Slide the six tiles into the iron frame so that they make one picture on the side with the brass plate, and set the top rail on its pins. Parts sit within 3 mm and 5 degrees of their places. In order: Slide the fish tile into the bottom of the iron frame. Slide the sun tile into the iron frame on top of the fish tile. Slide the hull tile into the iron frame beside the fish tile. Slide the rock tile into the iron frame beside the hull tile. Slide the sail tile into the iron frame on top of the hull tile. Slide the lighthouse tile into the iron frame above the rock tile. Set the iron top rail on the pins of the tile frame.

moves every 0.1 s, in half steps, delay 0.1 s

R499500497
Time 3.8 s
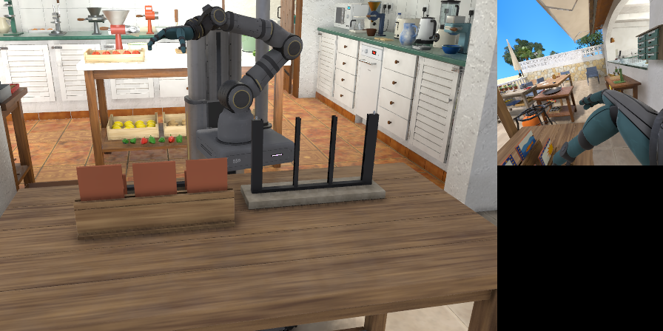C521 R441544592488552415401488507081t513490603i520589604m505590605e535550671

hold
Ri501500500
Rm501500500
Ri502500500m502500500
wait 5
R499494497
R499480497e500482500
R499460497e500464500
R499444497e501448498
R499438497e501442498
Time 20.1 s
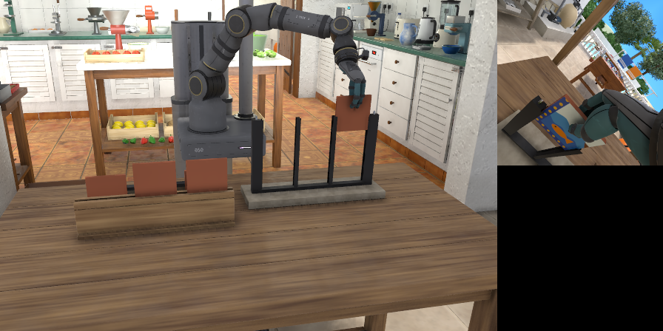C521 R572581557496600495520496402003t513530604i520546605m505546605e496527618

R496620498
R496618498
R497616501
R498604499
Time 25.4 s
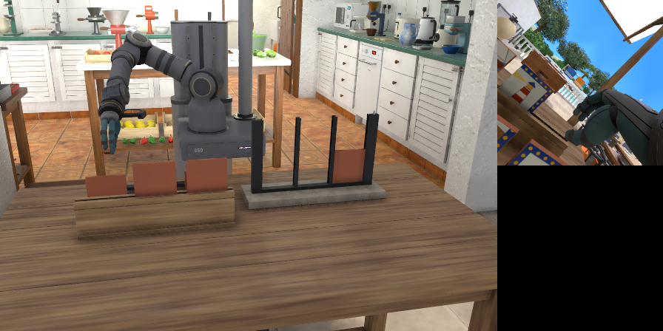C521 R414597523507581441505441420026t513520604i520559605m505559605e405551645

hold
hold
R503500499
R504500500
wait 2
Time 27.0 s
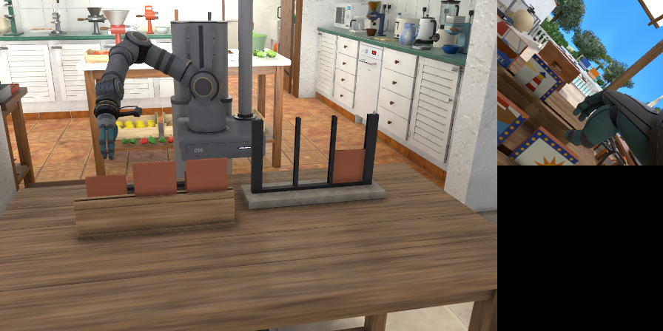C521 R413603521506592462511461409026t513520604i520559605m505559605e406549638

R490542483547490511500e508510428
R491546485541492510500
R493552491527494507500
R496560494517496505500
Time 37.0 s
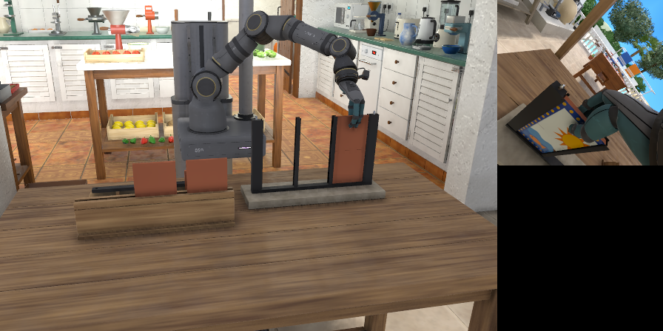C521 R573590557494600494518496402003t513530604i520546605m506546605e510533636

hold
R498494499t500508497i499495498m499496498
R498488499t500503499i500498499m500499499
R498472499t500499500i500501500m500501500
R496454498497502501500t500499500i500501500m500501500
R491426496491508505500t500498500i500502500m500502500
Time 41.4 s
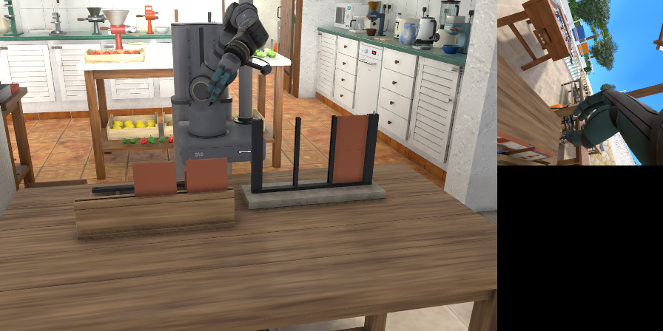C521 R480565511452584476488466407026t512520604i520559605m505559605e492530626

R500562500e501558498
R500558500e501558498
R498556499e501558498
R498554499e498558499
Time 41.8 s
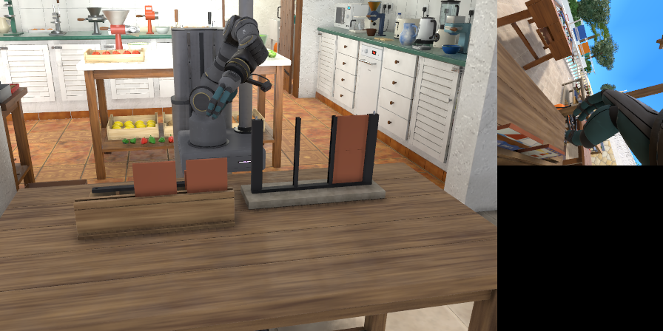C521 R480575512452584476488466407026t512520604i520559605m505559605e492539626

R498544499e496556498
R498528499e496540498
Re496522498
hold
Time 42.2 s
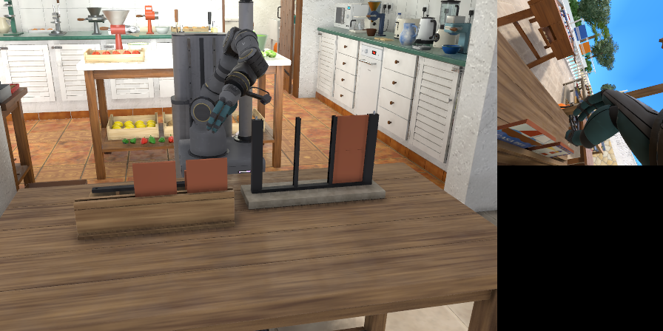C521 R480582512452584476488466407026t512520604i520559605m505559605e492546626

hold
hold
R496504498504496495500
R494506498506490490500
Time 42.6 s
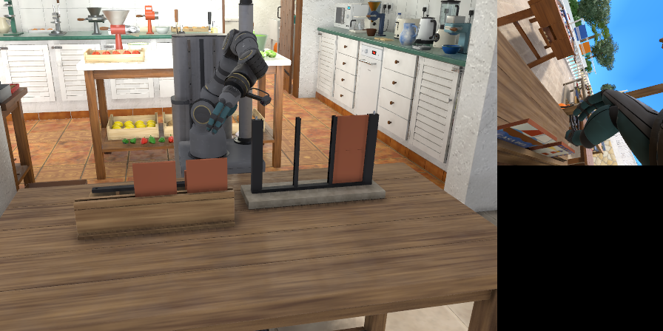C521 R480582512452584476488467406026t512520604i520559605m506559605e491546626

R489514495510482480500
R485522494516472472500
R481532492521466463500
R478536491526462459500
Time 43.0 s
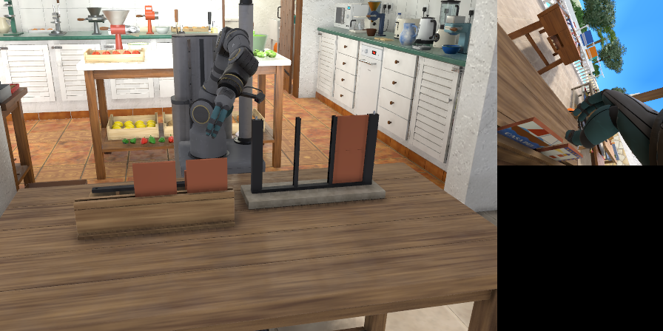C521 R479584511463590477495473404026t512520604i520559605m505559605e486544625

R479538489527462459500
R479538487527464459500
R481540488525468465500
R484542487524472469500
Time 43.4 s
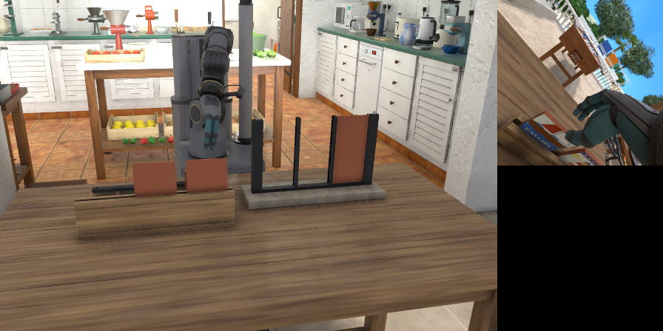C521 R477592510490599488511489401026t512520604i520559605m505559605e475543619

R489550491515480478500
R491558494510488487500
R497558497505494493500
R498552499
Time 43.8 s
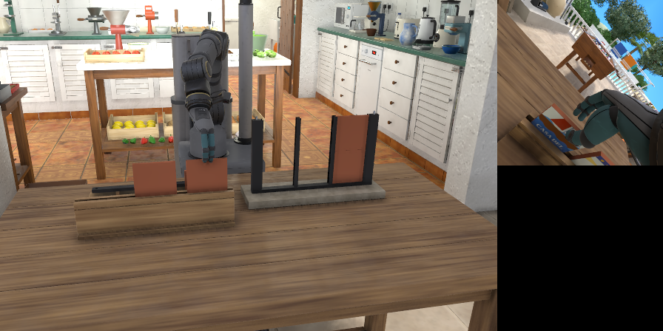C521 R476599509500600494519494402026t512520604i520559605m505559605e473544614

R498536499
hold
hold
hold
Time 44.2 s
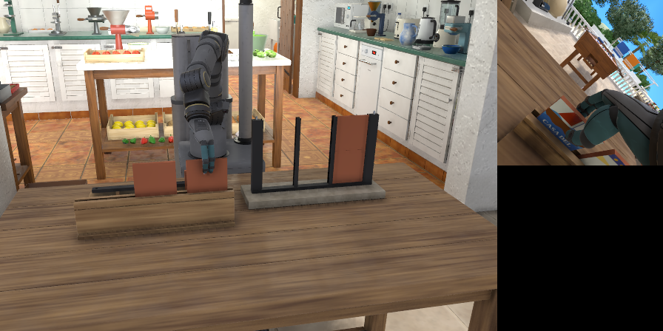C521 R476605509501600495520495402026t512520604i520559605m505559605e473545613

hold
Rt500502500i500497500m500497500
Rt500505500i500495500m500495500
Ri500495500m500495500
Rt500504500i500495500m500495500
Rt500503500i500495500m500495500
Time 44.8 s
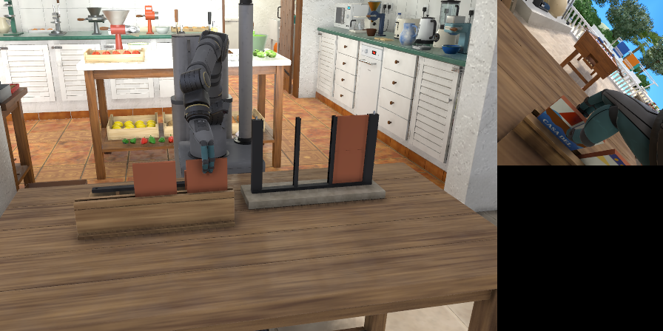C521 R476605509501600495520495402017t512524604i520554605m505554605e473545613

Rt500503500i500495500m500495500
Rt500504500i500494500m500494500
Rt500504500i500494500m500494500
Rt500504500i500494500m500494500
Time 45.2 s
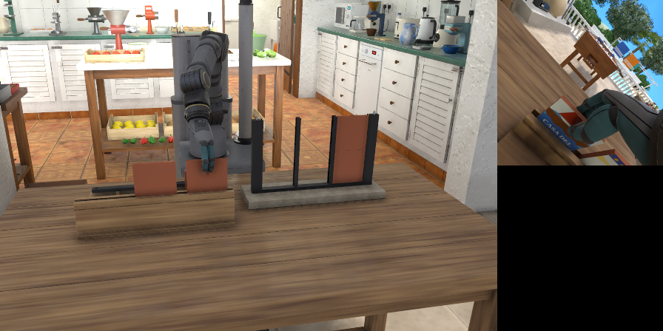C521 R476605509501600495520495402009t513527604i520549606m506549606e473545613

Rt500501499i500498499m500499499
Rt501506498i499497498m500498498
Rt501512496i499496498m499496497
R500498500t501513496i499495498
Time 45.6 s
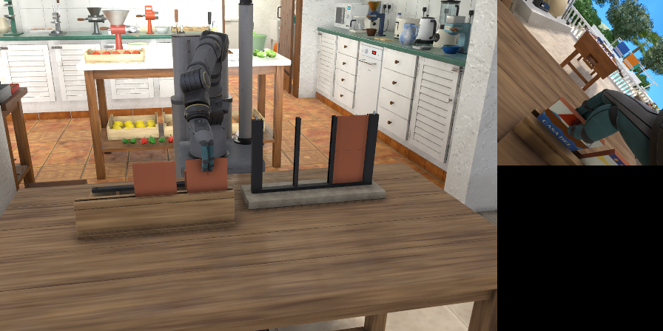C521 R476605509501600495520495402005t513528604i520545605m506546605e473545613

R500488500m499495497
R500474500i498494497m500494497
R500450500
R502428501i498494498
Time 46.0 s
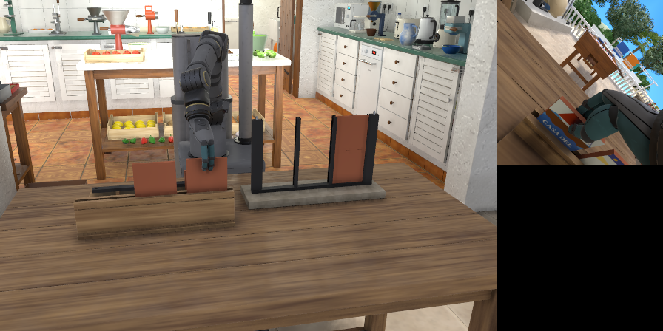C521 R476604509501600495520495402003t513529604i520545605m505546605e473545613

R509400506
R519378512
R540366525
R560364538
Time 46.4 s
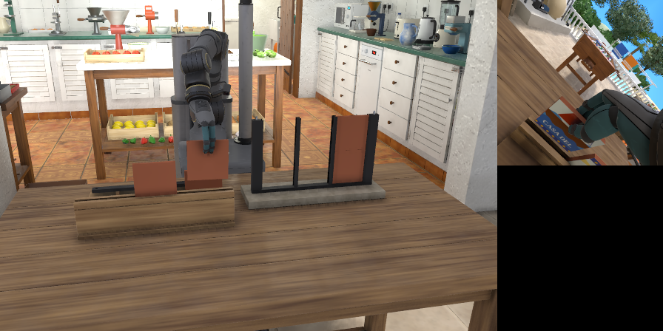C521 R477588510501600495520495402003t512529604i520545605m506546605e473544616

R585376552
R600390562
R613410572
R622426576
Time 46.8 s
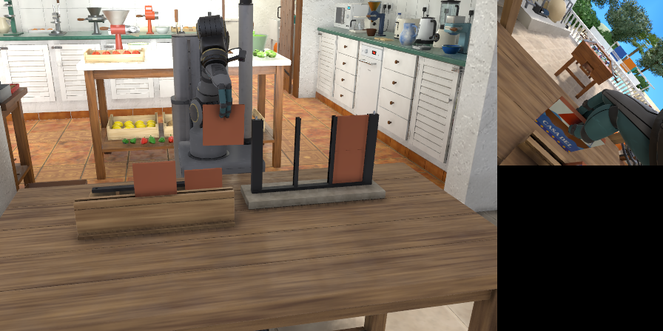C521 R490569517501600495520495402003t512529604i520545605m506546605e474542621

R629444581
R635454583
R637466584
R638474584
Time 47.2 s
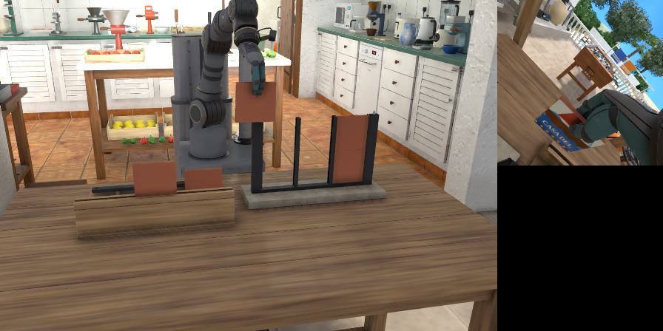C521 R508560528501600495519495402003t512529604i520545605m506546605e475541625

R638482584
R634488585
R624492578
R608494568
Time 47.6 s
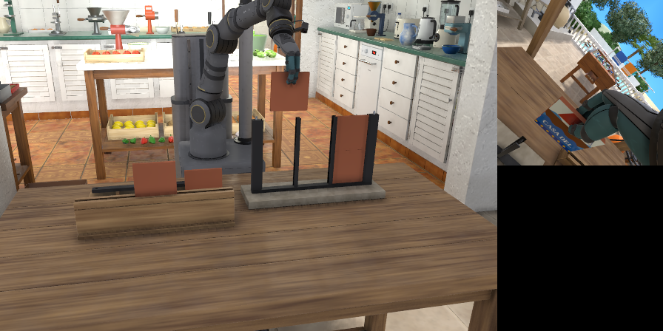C521 R532557543501600495519495402003t512529604i520545605m506546605e481541628

R583498551
R557498536
R531500519
hold
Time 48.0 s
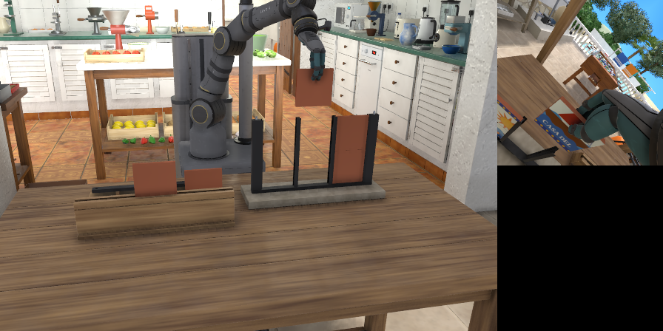C521 R546556551501600495519495402003t512529604i520545605m506546605e485543628

hold
R498498499
hold
hold
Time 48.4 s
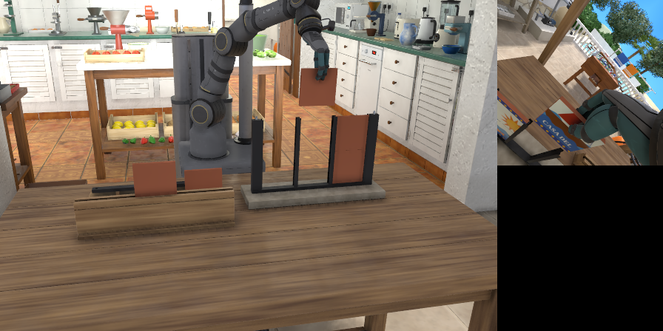C521 R547557552501600495520495402003t512529604i520545605m506546605e486543628

hold
hold
R496498498
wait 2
R498512495502500496500m499495498
R499526493503502497500
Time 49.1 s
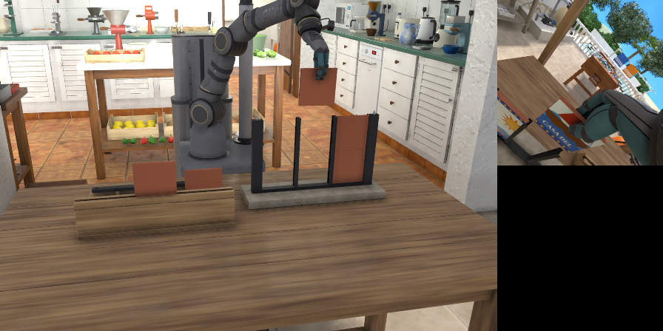C521 R547556552501600495520495402003t512529604i520545605m506546605e486543628

R499536493
R499534497
R498530499501500498500
R498528499
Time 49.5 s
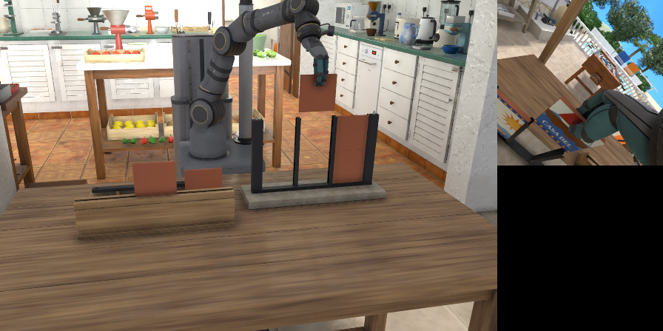C521 R547562551502600497519496402004t512529604i520545605m505546605e484542629

R498528499
R498526499
R498518499
hold
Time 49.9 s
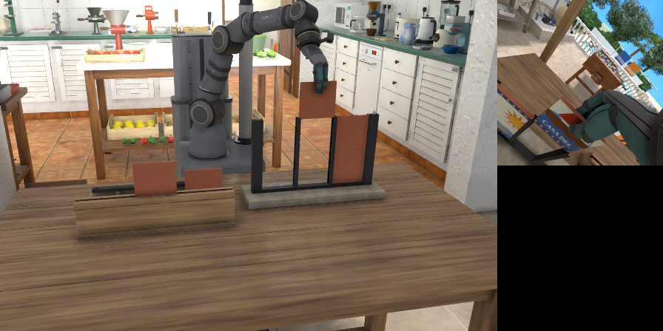C521 R547566551502600497519496402004t512529604i520545605m505546605e483542630

hold
hold
hold
R498510499
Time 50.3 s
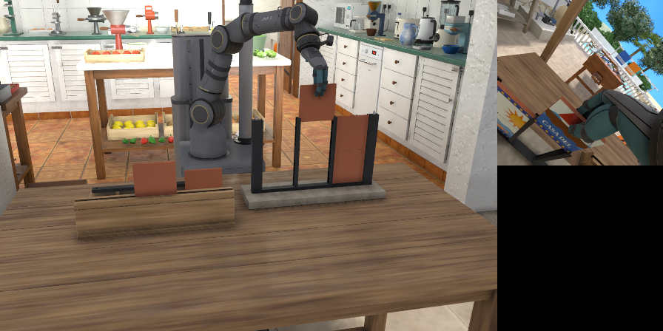C521 R547567551503600497519496402004t512529604i520545605m505546605e482542630

R498526499
R500554500499500502500
R500580500
R500600500
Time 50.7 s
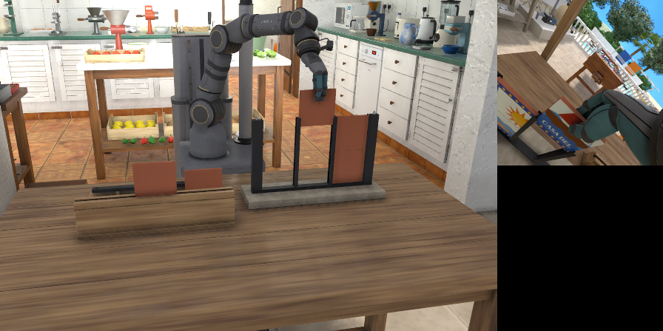C521 R547572551502600496519496402004t512529604i520545605m505546605e482541630

R498612499e497496512
R498618499
R498620499
R496620498
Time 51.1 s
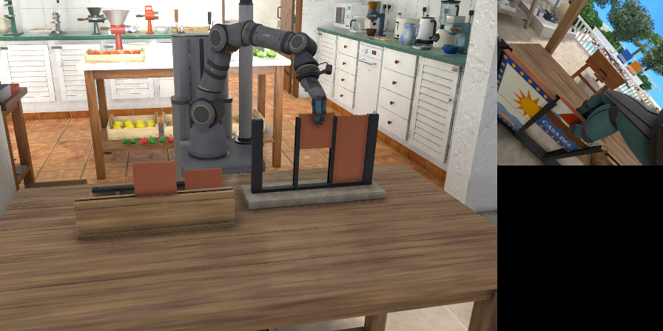C521 R547589552502600496519496402003t512529604i520545605m505546605e481541632

R496616498
R496604498
R498590499
R498564499
